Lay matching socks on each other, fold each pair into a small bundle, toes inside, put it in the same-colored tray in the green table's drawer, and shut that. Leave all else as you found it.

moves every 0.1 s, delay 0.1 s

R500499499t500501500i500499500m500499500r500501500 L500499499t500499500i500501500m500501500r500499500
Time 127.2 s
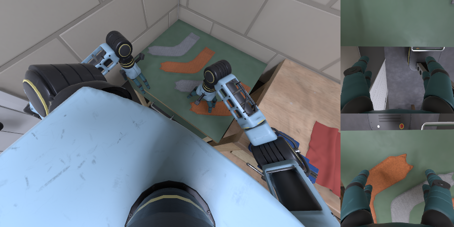C570 R539637318500600500420500560112t519434631i519566631m481566631r481434631e576590252 L454631341500600500580500440111t519566631i519434631m481434631r481566631e403588286 E538570

R506498499500503500500t500512500i500488500m500488500r500512500 L505498498501504500500t500488500i500512500m500512500r500488500e497495505
R515495500500508500500 L513496497502511499500e493487513
R529492502500515500500t500511500i500489500m500489500r500511500 L525492496504521499500t500489500i500511500m500511500r500489500e492482522
R542488504500522500500t500510499i500490499m500490499r500510499 L536489495506532498500t500489500i500511500m500511500r500489500e495481529
R553485506500528500500t500511500i500490500m500490500r500510500 L547486494508539498500t500489500i500511500m500511500r500489500e500481538
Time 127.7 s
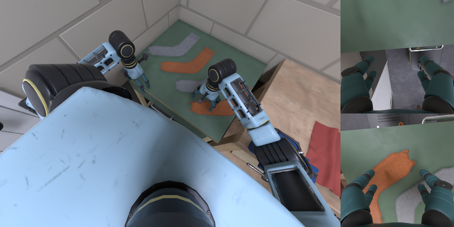C570 R544636319500600500426500567091t519447631i519554632m481554632r481446632e577590251 L458630341501600502571501430091t519553631i519446631m481446631r481554631e401585289 E538570

R560483506500531500500t500511500i500489500m500489500r500511500 L555484493508543498500t500489500i500511500m500511500r500489500
R564481505499532500500t500512500i500489500m500489500r500511500 L560482492508545497500t500489500i500511500m500511500r500489500
R567479503499531500500t500512500i500489500m500489500r500511500 L562481491508545497500t500489500i500511500m500511500r500489500
R565479500499532500500t500512500i500489500m500489500r500511500 L560482492507545498500t500489500i500511500m500511500r500489500e527485554
R560480498500532500500t500505500i500489500m500489500r500511500 L555483492507545501500t500494500i500511500m500511500r500489500e534498546
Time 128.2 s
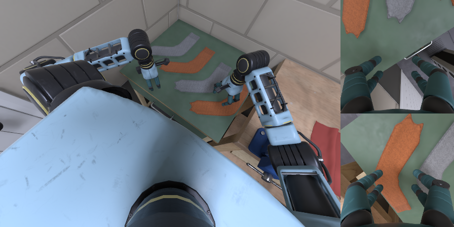C570 R567629322499600499458501591058t519465631i519539631m481539631r481461631e584587249 L480624339506599511523509403058t519536631i519461632m481461632r481539632e403578307 E538570

R557480495500533499500t500505500i500495500m500495500r500505500 L553484493506546503500t500495500i500505500m500505500r500495500e544515537
R555480493500533499500t500503500i500495500m500495500r500505500 L555483493506547504500t500496500i500505500m500505500r500495500
R557480491500533499500t500505499i500494499m500494499r500506499 L560482493506547504500t500495499i500506499m500506499r500494499
R560479490499533499500t500512497i500482496m500482496r500518496 L565480492506547505500t500488496i500519495m500519495r500481495e569516534
R562478490499533499500t500505499i500493499m500493499r500507499 L568479491506547505500t500495499i500507499m500507499r500493499e570500537
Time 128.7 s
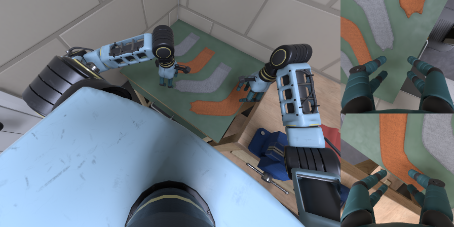C570 R589622321499600499501501600040t519473631i519529631m481529631r481471631e591583247 L501618337509599514463516408040t519528631i519471631m481471631r481529631e420582322 E538570

R562477490499533499500t500497500i500502500m500502500r500498500 L569479491506547505500t500502501i500498501m500498501r500502501e570487537
R561477488500533499500t500493502 L569479491506547505500i500492502m500492502r500508502e568479533
R558477486500533499500t500495501i500506501m500506501r500494501 L568479491506547505500e568476527
R557477483500533499500 L567479491505547505500t500502500e567477519
R554477481500533499500 L566479491503547505500e565473514
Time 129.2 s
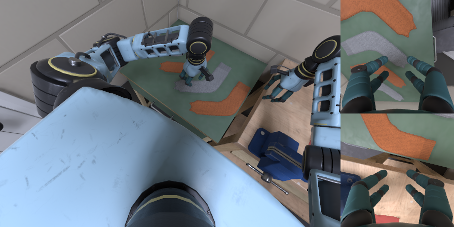C570 R612614317498600498543502590039t519472631i519527631m481527631r481473631e596577245 L527611335510598515416517448038t519527631i519473631m481473631r481527631e446580335 E538570

R553477478500533499500 L565479491500546505500e565474507
R550476476500533499500 L565480491499546505500e565473501
R549476474500532499500 L565480491498546506500
R547476473500532498500 L565480490498547506500
R546477472500533498500 L564480490498547506500
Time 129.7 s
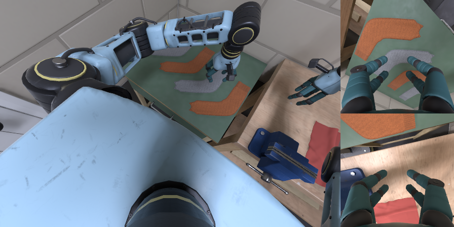C570 R632605310498600499577502563039t519472631i519528631m481528631r481472631e601570243 L552604332509599508401508507039t519528631i519472631m481472631r481528631e471570339 E538570

R545477472500533498500 L564480489497547506500
R543478473500532499500 L562481490497545505500
R540479474500529499500 L558483490498542505500
R534482478500525499500 L549485491498536504500
R527485482500520499500 L539488493499529503500
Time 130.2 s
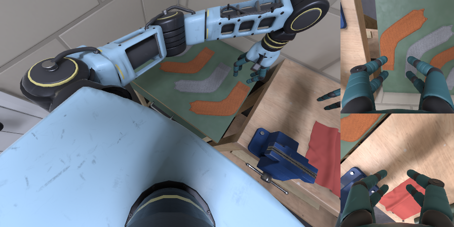C570 R649597300499600500597501526039t519472631i519528631m481528631r481472631e605563241 L576597329502600501421501562039t519528631i519472631m481472631r481528631e496558330 E538570

R517489488500514499500 L526491495499520501500
R509493493 L514495497
L505498498500505499500
hold
hold
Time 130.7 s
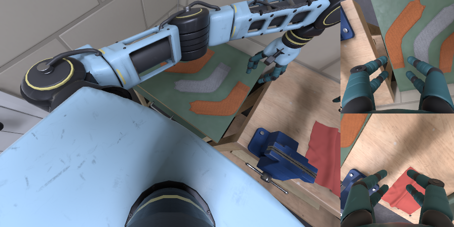C570 R656594297499600500599501511039t519472631i519528631m481528631r481472631e607558241 L584594328500600500437500578039t519528631i519472631m481472631r481528631e509550319 E538570

hold
hold
hold
R497499499
R495498499 L496499499
R495498498 L495499499
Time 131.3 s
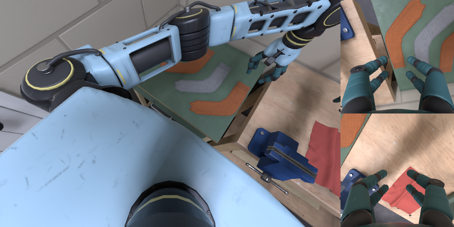C570 R656594297500600500599500511039t519472631i519528631m481528631r481472631e607558241 L585594328500600500437500578039t519528631i519472631m481472631r481528631e509551319 E538570

hold
hold
hold
hold
Le502496499
Le501487500
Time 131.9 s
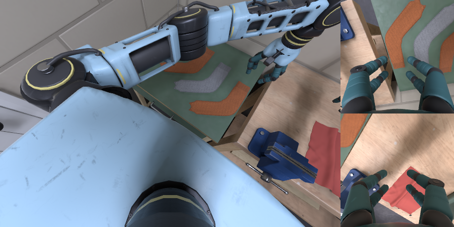C570 R655594296500600500599500511039t519472631i519528631m481528631r481472631e607559240 L584594328500600500437500578039t519528631i519472631m481472631r481528631e508551320 E538570

Le500478501
Le500479501
Le500479501
Le500479501
Le500479501
Le500479501
Le500479501
Le500439494
Le500439494
Le500439494
Le500439494
Le500439494
Le500439494
Le500439494
Le500439494
Le500439494
Le500439494
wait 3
Re502494498
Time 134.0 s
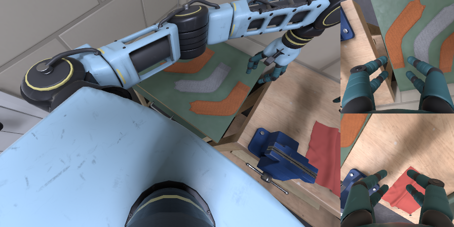C570 R655593296500600500599500511039t519472631i519528631m481528631r481472631e607559240 L584594328500600500437500578039t519528631i519472631m481472631r481528631e508550320 E538570

Re506488493
R498499500e507483490
Re507481490
Re508480490
Re507479491
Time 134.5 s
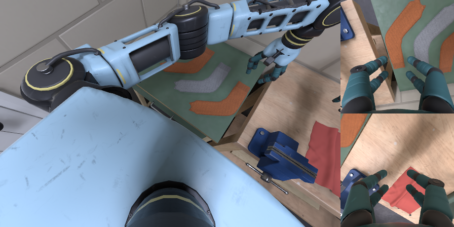C570 R655594297500600499599500511039t519472631i519528631m481528631r481472631e609555237 L584594328500600500437500578039t519528631i519472631m481472631r481528631e508550320 E538570

Re506476491
R497499499e503486496
Re506473492
Re505459491 Le502501498
Re502462496
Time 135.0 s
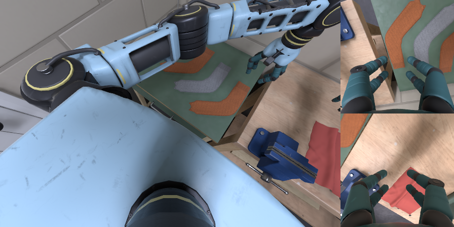C570 R655594297500600499599500512039t519472631i519528631m481528631r481472631e611551235 L584594328500600500437500578039t519528631i519472631m481472631r481528631e508550320 E538570

Re498465499
Re496473503
Re494475506
Re492477507
Re492481508
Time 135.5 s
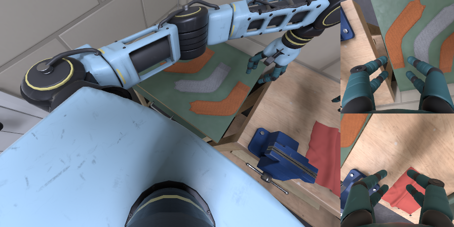C570 R655594297500600500599500511039t519472631i519528631m481528631r481472631e611537233 L584594328500600500437500578039t519528631i519472631m481472631r481528631e508550320 E538570

hold
hold
hold
hold
hold
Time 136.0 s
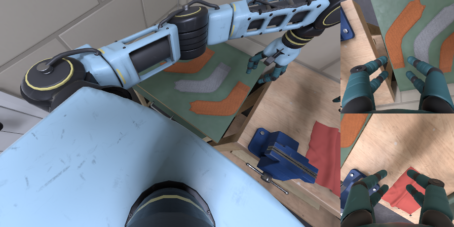C570 R655593296500600500599500511039t519472631i519528631m481528631r481472631e610532235 L584594328500600500437500578039t519528631i519472631m481472631r481528631e508550320 E538570

R498499499
hold
B501504506
B502513521
B504525539
B505534554
B506540563
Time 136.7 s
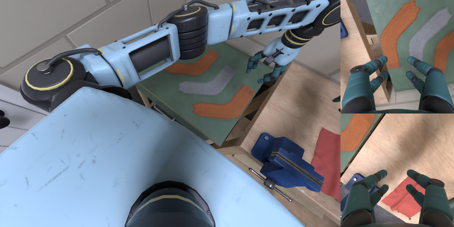C570 R654594297499600500599501511039t519472631i519528631m481528631r481472631e607532237 L583594329500600501437499578039t519528631i519472631m481472631r481528631e506550323 E538570

B506541565
B506538559
B505530547
B503519531
B502507515
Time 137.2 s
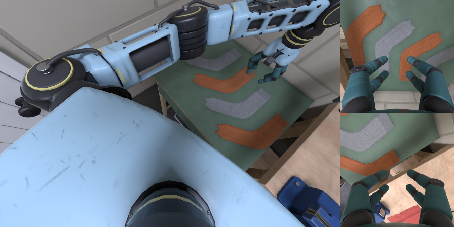C570 R656593296500600499599500511039t519472631i519528631m481528631r481472631e611532233 L584594327501600499437501578039t519528631i519472631m481472631r481528631e509550318 E538570

B505500512
B513498521
B522498537
B530499551
B536499563
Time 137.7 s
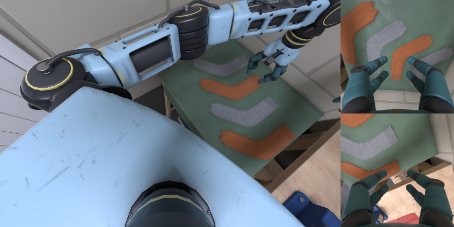C570 R656593297500600501599500511039t519472631i519528631m481528631r481472631e609533238 L584593329500600501437500578039t519528631i519472631m481472631r481528631e508550322 E538570

B540499570
B543499575
B544499576
B543499575
B540499571
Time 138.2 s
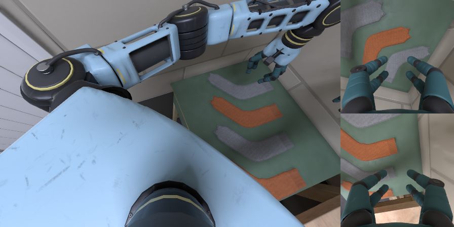C570 R655593297500600500599500511039t519472631i519528631m481528631r481472631e609532235 L584594328500600500437500578039t519528631i519472631m481472631r481528631e508550320 E538570

L497499500 B535499563
B529499552
B522499539
B514499525
hold
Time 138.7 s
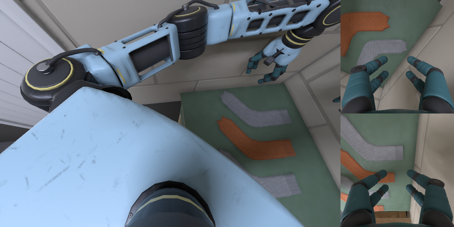C570 R655593296500600499599500511039t519472631i519528631m481528631r481472631e609532233 L584594327500600500437500578039t519528631i519472631m481472631r481528631e507550319 E538570

hold
hold
hold
hold
hold
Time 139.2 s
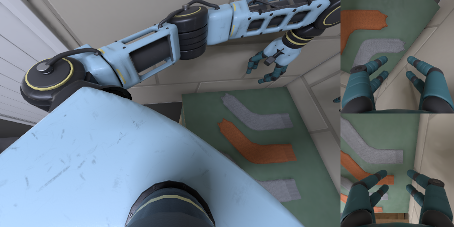C570 R655593296500600500599500511039t519472631i519528631m481528631r481472631e610532235 L584593328500600500437500578039t519528631i519472631m481472631r481528631e508550321 E538570

hold
hold
hold
R497501499 L498501499
R498506500e499509504 L498506500e502506498
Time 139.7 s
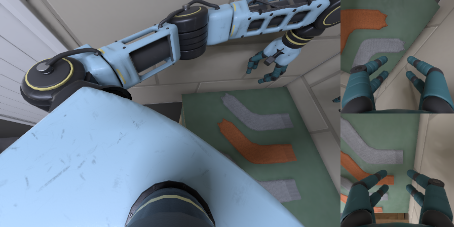C570 R655593296500600500599500511039t519472631i519528631m481528631r481472631e610532235 L584594328500600500437500578039t519528631i519472631m481472631r481528631e508550320 E538570

R498513500e499516504 L498513500e502513498
R498521499e499523504 L498521500e501520498
R498528499e499529503 L498529500e501527499
R498530499e499532503 L498531500e501529499
R498531499e499533503 L498532500e501530498
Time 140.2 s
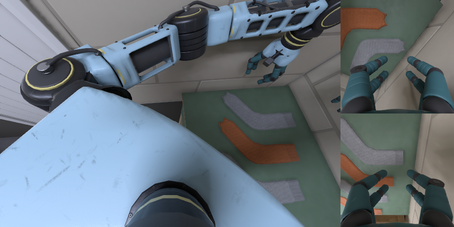C570 R655594297500600500599500511039t519472631i519528631m481528631r481472631e610533235 L584595328500600500437500578039t519528631i519472631m481472631r481528631e508551320 E538570

R498530499e499533503 L498530499e501530498
R497529499e499532503 L497529499e501529498
R497529499e499532503 L497529499e501529498
R497527499e499531504 L497527500e501528498
R498527499e499531504 L498527500e502528498
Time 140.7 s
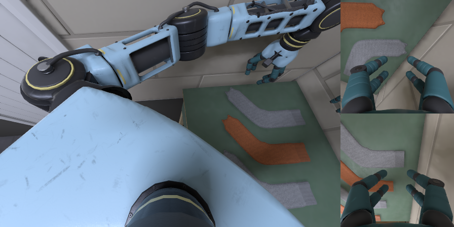C570 R655595297500600500599500511039t519472631i519528631m481528631r481472631e610533235 L584596328500600500437500578039t519528631i519472631m481472631r481528631e508551320 E538570

R498527499e499531504 L498527500e502528498
R498527499e499531504 L498527499e502528498
R498528499e499531504 L498528499e502528498
R498527499e499531504 L498528499e502528498
R498528499e499532503 L498528500e502528498
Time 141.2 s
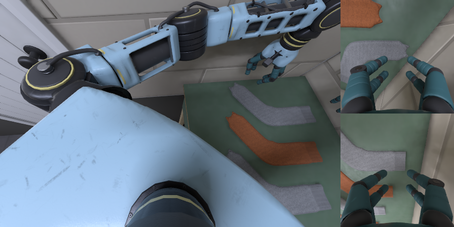C570 R655595297500600500599500511039t519472631i519528631m481528631r481472631e610533235 L584595328500600500437500578039t519528631i519472631m481472631r481528631e508551320 E538570

R498527499e499532503 L498528500e502529498
R498524499e498530503 L498524500e502527498
R498518499e498524504 L498518499e502521497
Re499516504
hold
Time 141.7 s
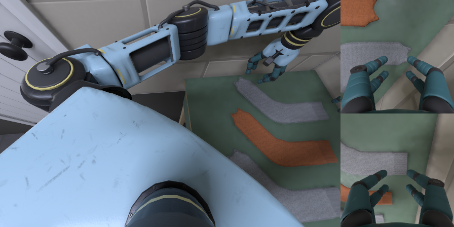C570 R655594296500600500599500511039t519472631i519528631m481528631r481472631e610532235 L584594328500600500437500578039t519528631i519472631m481472631r481528631e508550320 E538570

hold
hold
hold
hold
E491497
E469489
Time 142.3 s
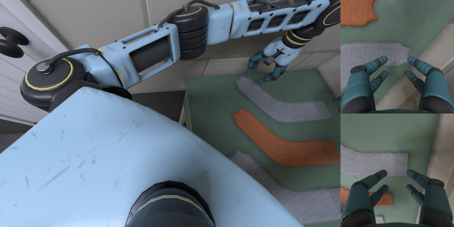C570 R655594296500600500599500511039t519472631i519528631m481528631r481472631e610532235 L584594328500600500437500578039t519528631i519472631m481472631r481528631e508550320 E538570

E437478
E403467
E375458
E358452
E353450
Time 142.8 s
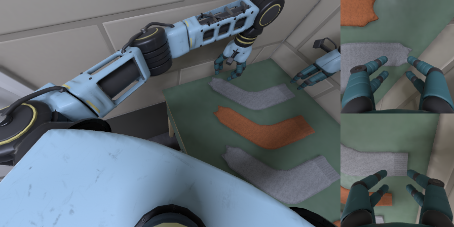C564 R627595342500600500590500543039t519472631i519528631m481528631r481472631e604534269 L550595349500600500415500553039t519528631i519472631m481472631r481528631e481552316 E519563

E362453
E384460
E417472
hold
hold
